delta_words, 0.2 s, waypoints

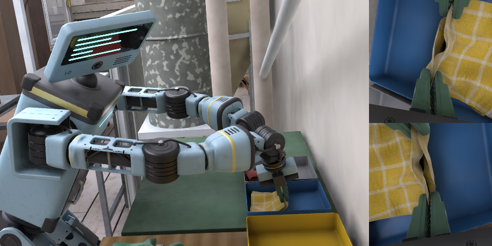R 236 661 1277, 21 96 20, 98 -20 -8, 3. L 247 656 1368, 39 89 -23, -91 42 8, 4. Base. Camera 720, -3 30 95, 100 9 0

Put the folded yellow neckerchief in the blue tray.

R right 19 down 22 near 2 tipright 3 open 2 L right 18 down 18 near 2 tipnear 1 tipright 7 close 4 B500500500
